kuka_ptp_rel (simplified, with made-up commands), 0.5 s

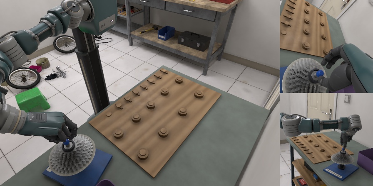R joints 49 83 -40 53 124 -92 -87, 427 -586 187, 8 9 -99, 56 82 11, 25, tips 15 27 125, 24 67 125, 6 67 126, -10 40 66, -21 39 60. Torso joints 711. Base. Camera 815 -719 653, -42 61 -67, 84 55 -4

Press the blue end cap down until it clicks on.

PTP_REL {A1 -0.51, A2 -1.27, A3 -4.34, A4 -10.99, A5 19.49, A6 -3.71, A7 -8.26}
GRIP(24.9)
